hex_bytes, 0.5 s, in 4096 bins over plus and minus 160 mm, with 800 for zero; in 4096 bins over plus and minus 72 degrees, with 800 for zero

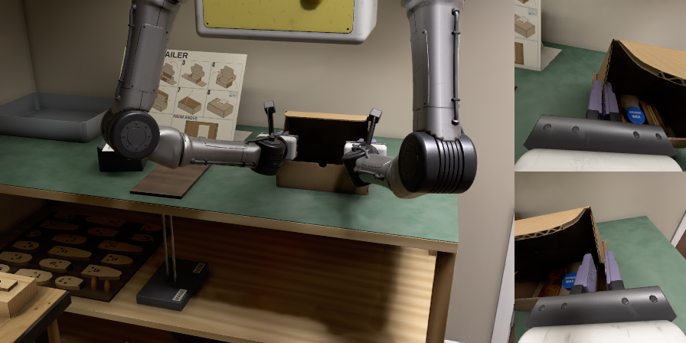R 265 506 1355, 23 11 97, 97 -2 -23, 18. L 64 509 1427, 26 11 96, 96 2 -27, 2. Base. Camera 1468, 0 39 92, 100 1 0

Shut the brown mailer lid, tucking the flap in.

8528B36B98FC740760927800800800800800800FF1800800800
